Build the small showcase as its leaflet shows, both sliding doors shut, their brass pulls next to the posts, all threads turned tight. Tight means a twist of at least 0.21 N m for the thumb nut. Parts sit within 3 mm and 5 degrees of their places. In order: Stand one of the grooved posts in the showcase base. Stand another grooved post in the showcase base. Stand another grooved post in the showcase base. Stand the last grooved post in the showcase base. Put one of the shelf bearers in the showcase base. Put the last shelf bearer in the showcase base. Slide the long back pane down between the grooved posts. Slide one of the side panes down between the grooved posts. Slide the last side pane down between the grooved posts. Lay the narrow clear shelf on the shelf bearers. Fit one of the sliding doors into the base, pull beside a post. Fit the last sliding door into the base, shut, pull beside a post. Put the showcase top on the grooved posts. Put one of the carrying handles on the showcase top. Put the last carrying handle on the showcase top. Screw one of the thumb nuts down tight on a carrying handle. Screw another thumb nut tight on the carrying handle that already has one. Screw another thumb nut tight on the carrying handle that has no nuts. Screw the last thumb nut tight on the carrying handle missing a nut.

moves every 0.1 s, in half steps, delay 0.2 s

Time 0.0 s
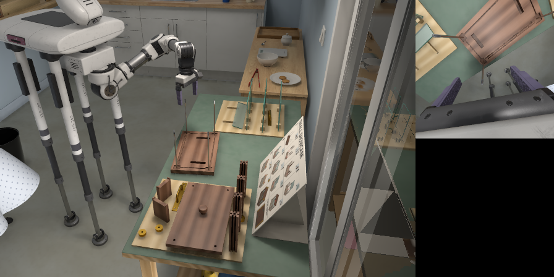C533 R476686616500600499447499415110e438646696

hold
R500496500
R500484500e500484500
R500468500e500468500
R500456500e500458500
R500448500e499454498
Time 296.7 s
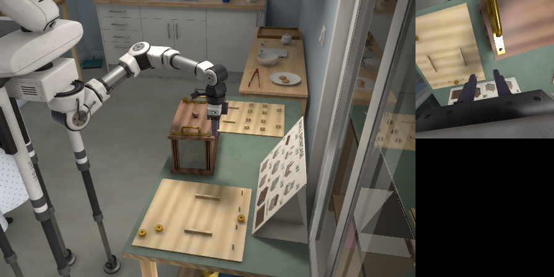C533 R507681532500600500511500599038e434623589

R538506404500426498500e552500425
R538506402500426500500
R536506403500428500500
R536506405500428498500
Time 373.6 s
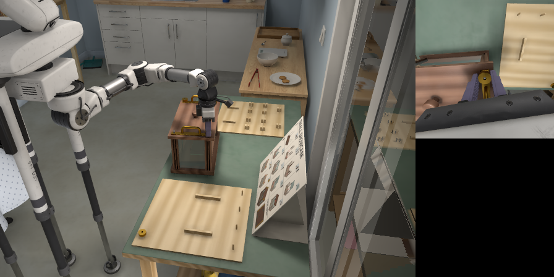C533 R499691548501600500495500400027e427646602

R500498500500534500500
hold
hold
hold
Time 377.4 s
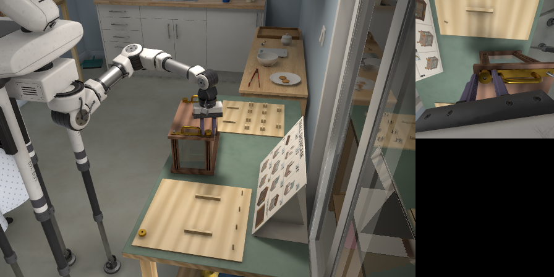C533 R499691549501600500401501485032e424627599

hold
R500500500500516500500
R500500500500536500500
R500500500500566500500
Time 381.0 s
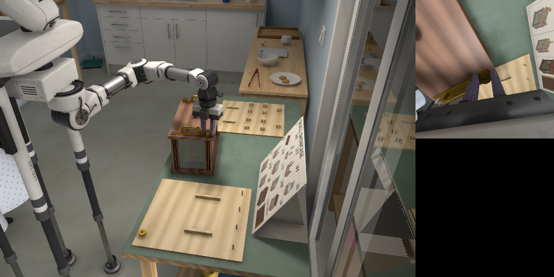C533 R499692548501600500592499461025e426644602

R502498500500522500500
R502498500500518500500
R502498500500516500500
R502498500500516500500
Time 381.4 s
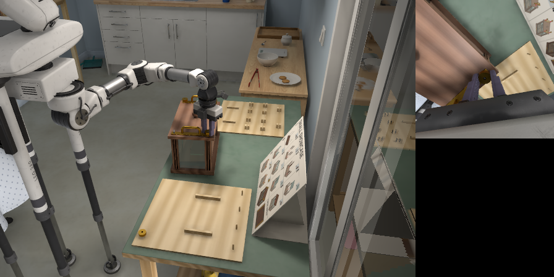C533 R499692548501600500577499436025e427645602

R502498500500516500500
R500500500500498500500
hold
R500500500500494500500
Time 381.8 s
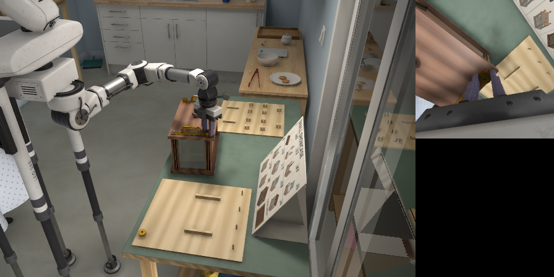C533 R499692548500600499570499428025e427646602

hold
hold
R500500500500506500500
R500500500500516500500
hold
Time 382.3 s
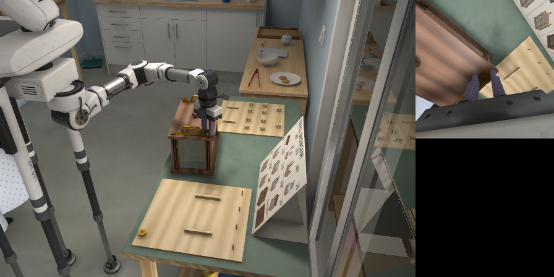C533 R499692548500600499572499430025e427646602

R500500500500508500500
hold
hold
R500500500500502500510
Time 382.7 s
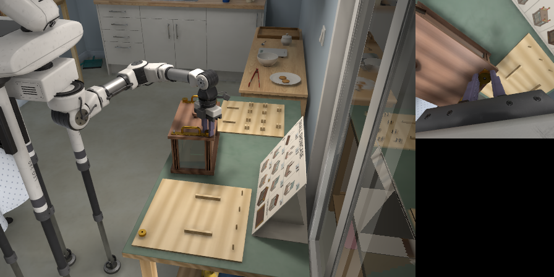C533 R499692548500600499567499426025e427646602

R500500500500502500507
hold
hold
hold
hold
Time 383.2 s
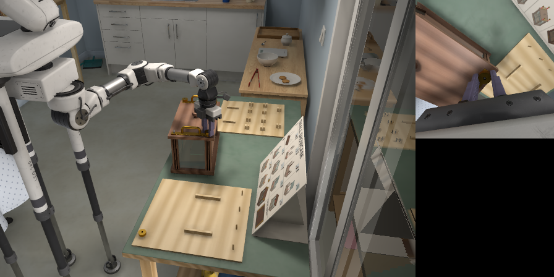C533 R499692548500600499567499425033e427646602

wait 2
R500484500
R500464498
R495440492500496500500e497442492
R486428481500488500525e493428491
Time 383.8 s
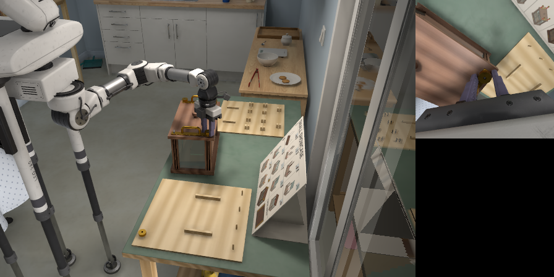C533 R499690548500600499566499425032e427645602

R470442456500472500500
R454472432500458500500
R449506420500452500500
R447528420500450500500
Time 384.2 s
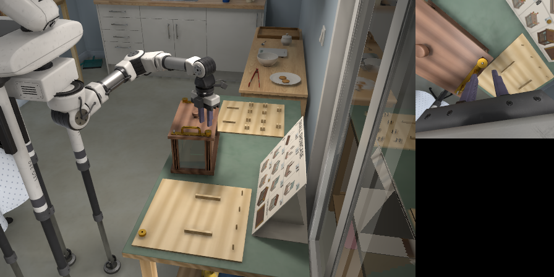C533 R496677543501600499574499433033e426633600

R447536420500450500500
R447538420498450500500
R447538420498450500500
R447538420498450502500
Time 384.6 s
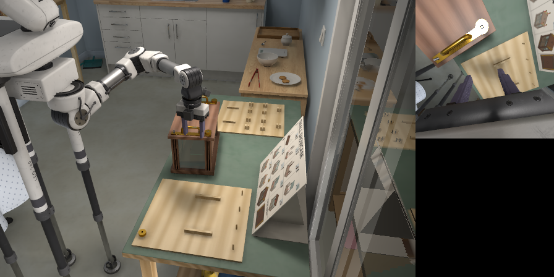C533 R484681526501600500593499464057e428630597

R447538420498450500500
R447540420500450500500
R447538420500450500500
R447538420498450500500
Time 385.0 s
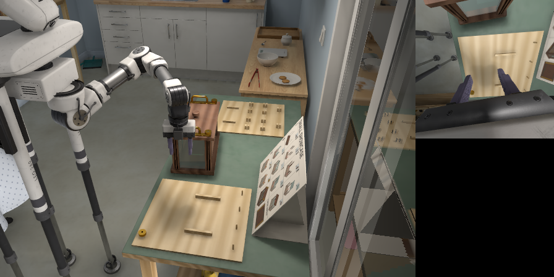C533 R472690508501600499600499501057e434627591

R447538420498450500500
R449538422498450500500e544496434
R449538422500450500500e553526435
R447538420500450500500e554534429
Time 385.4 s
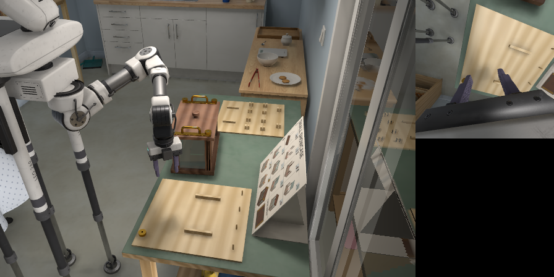C533 R460698491500600500592500538057e444624579

R447538420498450500500e547522416
R447536422498450500500
R454532432500456500500
R463530445500464500500
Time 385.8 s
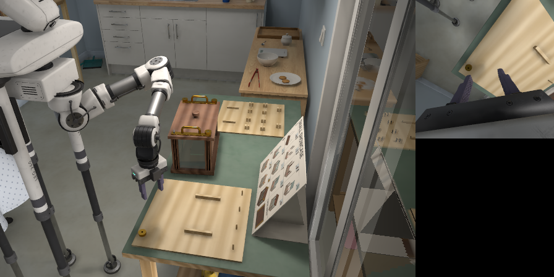C533 R449707473500600500572501570057e455629562

R477526466498478500500
R488522483498490500500
R495514494500496500500
hold
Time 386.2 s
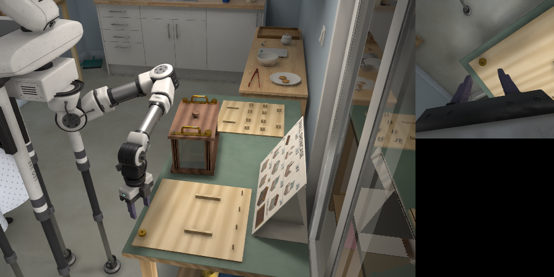C533 R440713461499600500551501586057e460630547

hold
hold
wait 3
R500514500
R500528500
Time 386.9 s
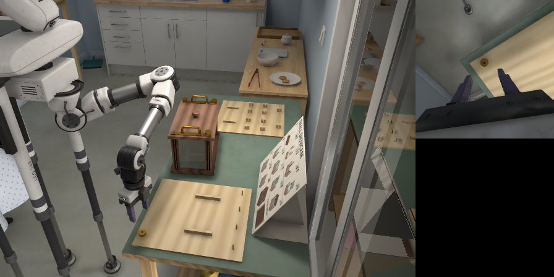C533 R440715461499600500550501587057e460631546

R500542500500502500500
R500552500
R498556500498504500500
R498556500
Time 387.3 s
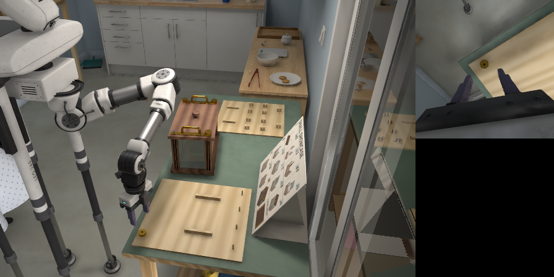C533 R440721461500600500550500586057e461634545

R498554500500502500500
R500550502500502500500
R500540500
R500526500
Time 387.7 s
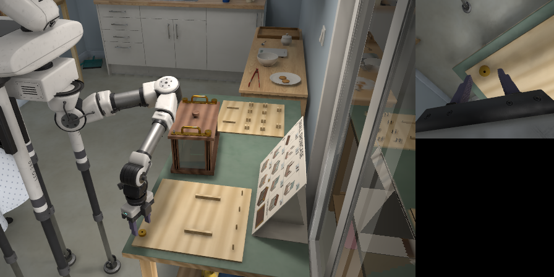C533 R439733461499600499552501585057e463641542

R500512500
hold
hold
R500500500500500500460
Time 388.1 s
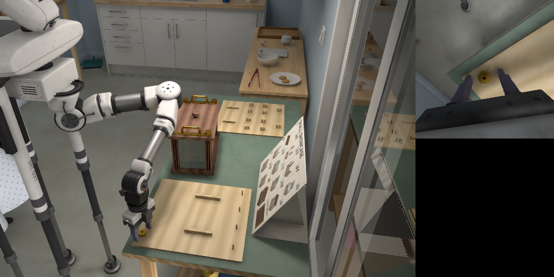C533 R439739461499600499553501585057e464645541

R500500500500500500460
R500500500500500500460
R500500500500500500460
R500500500500500500466
hold
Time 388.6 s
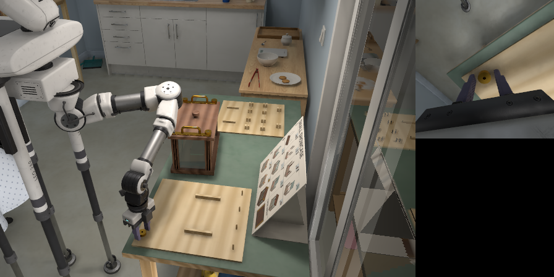C533 R439739461499600499553501585034e464645541

hold
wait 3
R500484500
R500464500
R500438500
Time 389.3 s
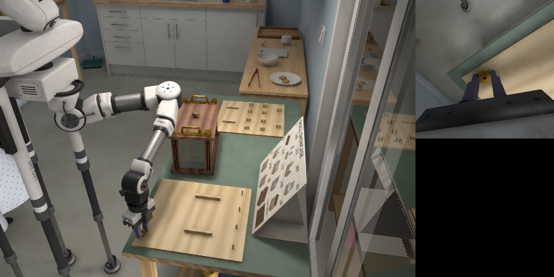C533 R439739461499600499553501585026e464645541

R500416500
R500404502
R501404510502494500500
R511422539500472500500
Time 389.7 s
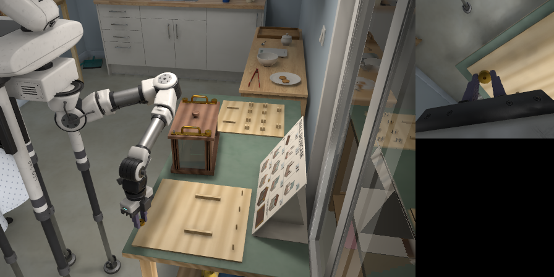C533 R439724461500600499553501585026e462637544

R520444571500450500500
R524458590500436502500e459492604
R524464594500432502500e453510610
R526466594500432500500e443500605
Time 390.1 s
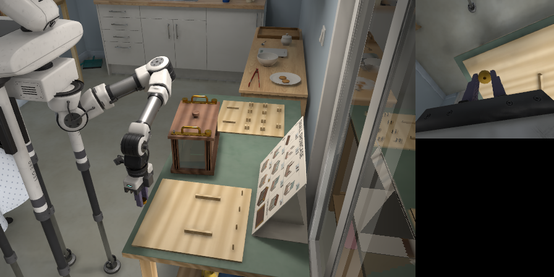C533 R442708472500600499529501596026e456626556

R526464596502432500500
R524464596502434500500e428494593
R524466594502434502500e429514588
R526466594500432502500e422506577
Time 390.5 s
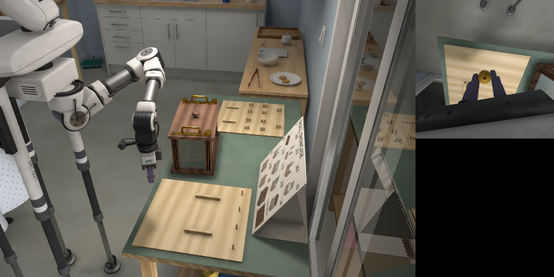C533 R448700492500600499477501597026e443625580

R526464594500432500500e413488568
R524464596502432500500e411480558
R524466596502434500500
R526466594500434500500e421502543
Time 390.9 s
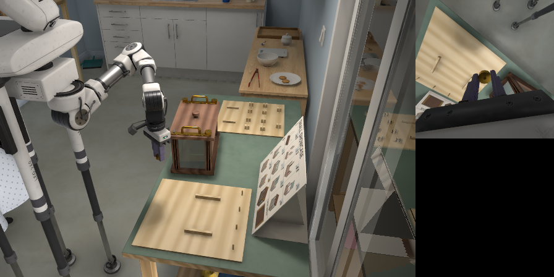C533 R453693510500600498437502577026e426625597

R526464594500432500500e431518540
R524464594502432502500e436506530
R524466592502436502500
R521470582502442500500
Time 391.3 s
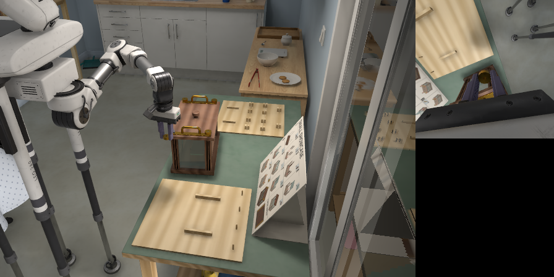C533 R460684534501600498404501530026e408625608

R518476569500452500500
R512492545500468500500
R506508524502482500500
R503510510
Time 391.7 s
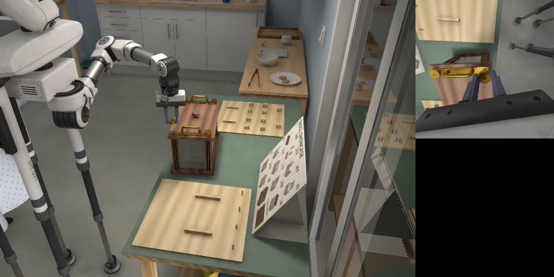C533 R464679551500600499401500489026e396622610

hold
hold
hold
hold
hold
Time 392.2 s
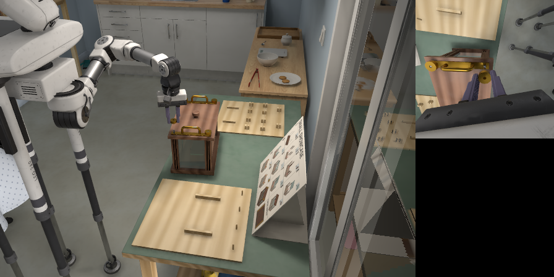C533 R465680553500600500401500485026e394622611

hold
R500504498
R500508498
R500514498
R500518498
R500522500500498502500
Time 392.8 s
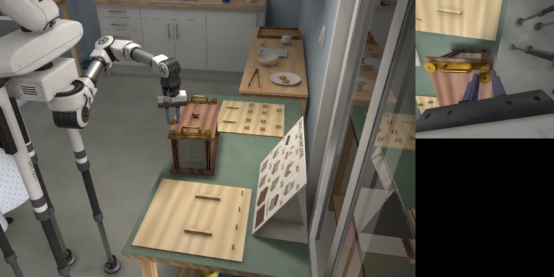C533 R465681553500600500401500485026e394622611

R500520500
R500516498
R500512498
R500510498
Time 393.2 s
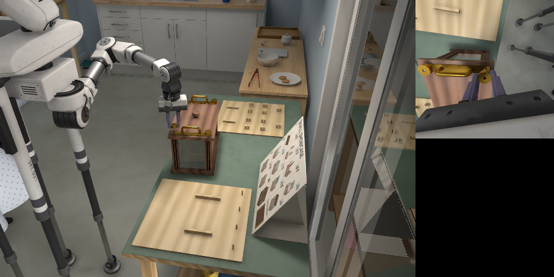C533 R465686553499600500401499484026e395624611

R500510500
R500510500
R500510500
R500510500
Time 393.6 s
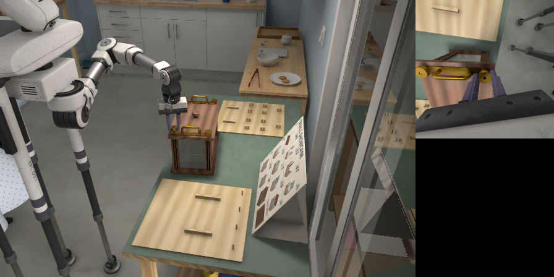C533 R465688552500600500401499484026e396625611

R500508500
R500506500
hold
hold
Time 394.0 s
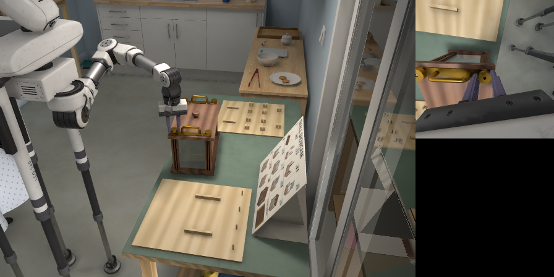C533 R464690552500600500401499484026e396626612

R500500500
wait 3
R500500500500516498500
R500500500498536498500
R500500500498564498500
R500500500498588498500
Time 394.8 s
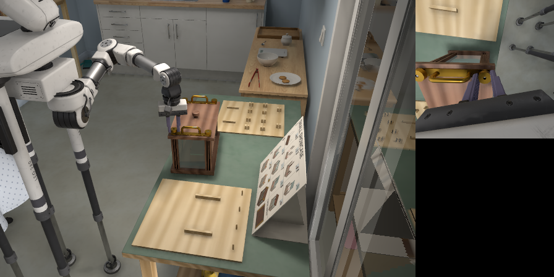C533 R464690552500600500401500489025e396626612

R500500500500600498500
R500500500498602500500
R500500500498602500500
R500500502498602498500
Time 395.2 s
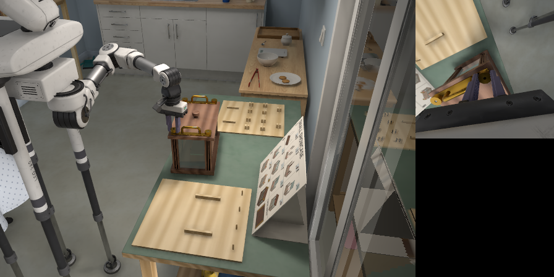C533 R464690552500600499412500547025e397632613

R500500502498602500500
R500500502498600500500e508536503
R500500502498602500500
R500500502498602500500
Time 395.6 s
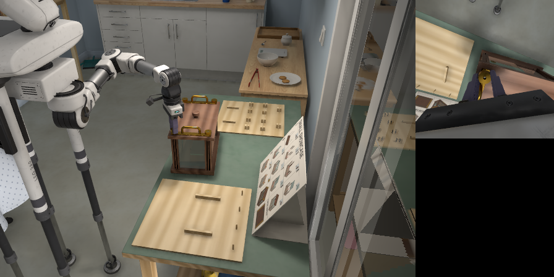C533 R464690552500600499470501595025e398638614

R500500502498602500500
R502500500498602500500e498494500
R502500500498602500500
R502500502498602500500
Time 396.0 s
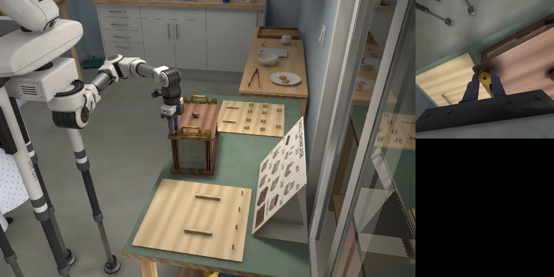C533 R464690552500600499545501589025e400644615

R502500502500602500500e502506500
R502500500500602500500e498480498
R502500500500602500500
R502500500500602500500
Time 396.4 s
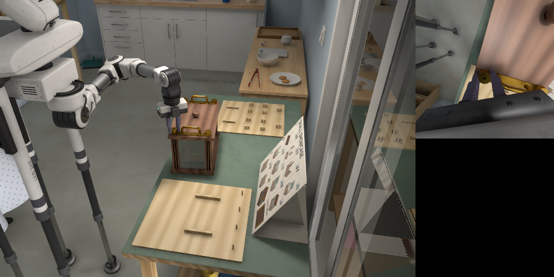C533 R464690552500600499595500532025e400644615

R502500500500602500500e504510500
R502500500500602500500e498482498
R502500500500602500500
R502500500500602500500
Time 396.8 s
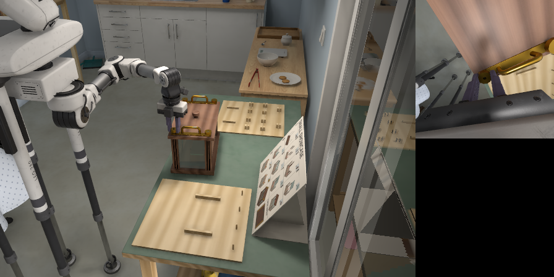C533 R464690552500600499590499457025e400645615

R502498500500602500500e504510500
R502498498500602500500e498480498
R502498498500602500500
R502500498500598500510
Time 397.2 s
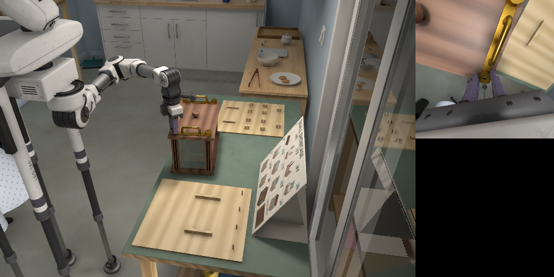C533 R464690552500600499534499406025e400645615

R502500500500582500507
R502498498500562500500
R502498498500534500500
hold
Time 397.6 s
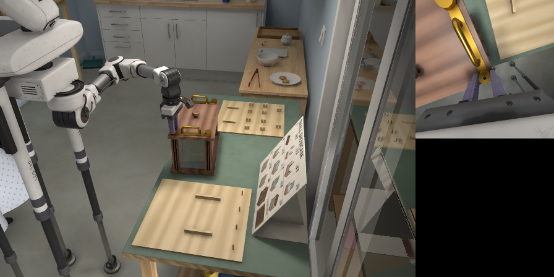C533 R464690552501600499465499406025e400646615

R500500500
hold
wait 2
R500502500500484500500
R500502502500464500500
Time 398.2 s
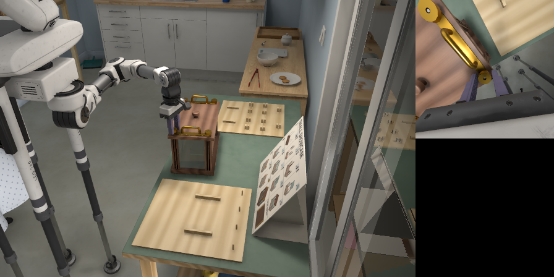C533 R465690552501600499451500413032e400647615

R498500502500434500500
R500500500500408500500
R500500500500396500500
R500500500500394500500
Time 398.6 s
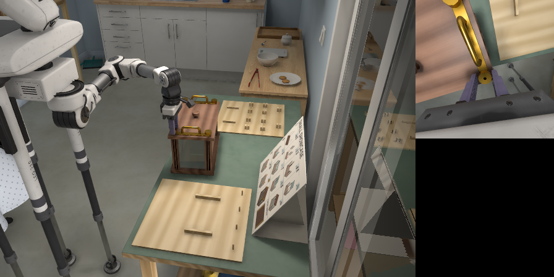C533 R465690552501600499487499401032e400645615

R500500500500392500500e492466497
R500500500500392500500
R500500500500394500500
R500500500500394500500
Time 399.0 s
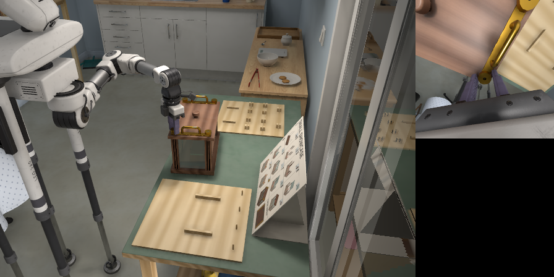C533 R465690552500600500563500422032e398639614

R500500500500394500500
R500498500500394498500
R500498502500392498500
R500500502500392500500
